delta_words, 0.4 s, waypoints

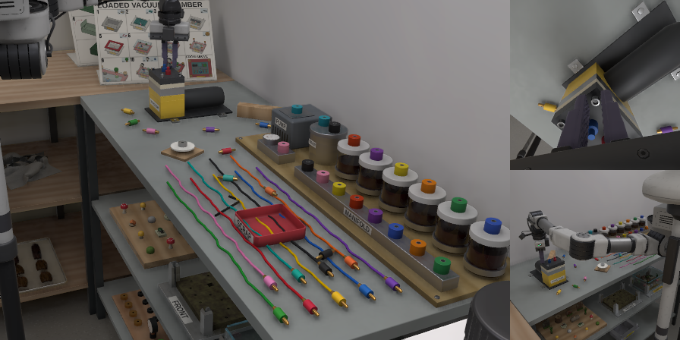R -229 537 1927, 0 100 0, 100 0 1, 16. Base. Camera 680, 2 41 91, 100 -5 0

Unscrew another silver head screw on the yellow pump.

R down 1 cw 52 B500500500
